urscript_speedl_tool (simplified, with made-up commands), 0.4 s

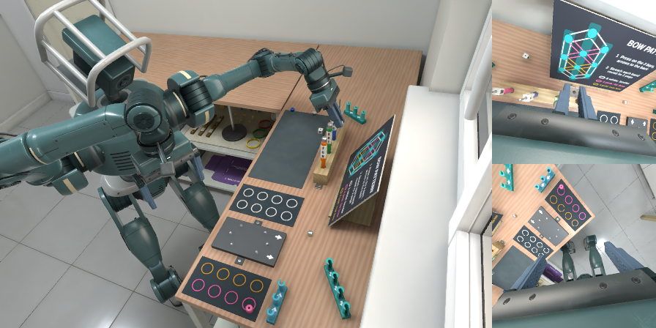R -225 537 503, 0 100 0, -81 0 -59, 110. L 199 675 849, 41 87 -28, -41 -10 -91, 16. Base. Camera 1638, -9 69 72, 99 13 0

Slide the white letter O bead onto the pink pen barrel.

right: speedl(in_tool([0.000, 0.000, 0.000, 0.00, 0.00, 0.00]), a=5)
right: rq_move(0)
left: speedl(in_tool([-0.022, -0.237, -0.031, 0.00, 0.04, -0.01]), a=5)
left: rq_move(255)
set_base([0.000, 0.000, 0.000])
